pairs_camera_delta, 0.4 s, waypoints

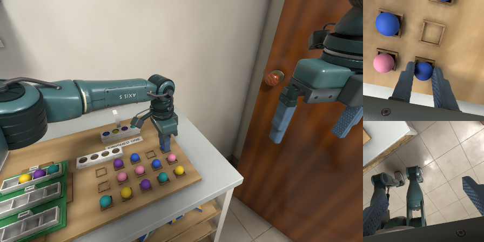R 222 19 303, 0 81 58, 99 -7 10, 110. L -57 80 590, 0 81 58, -46 -52 72, 26. Base. Camera 448, 0 -81 -58

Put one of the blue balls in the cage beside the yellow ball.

R: position x=+0 y=+0 z=+0 | L: position x=-6 y=-10 z=-10 grip=-2
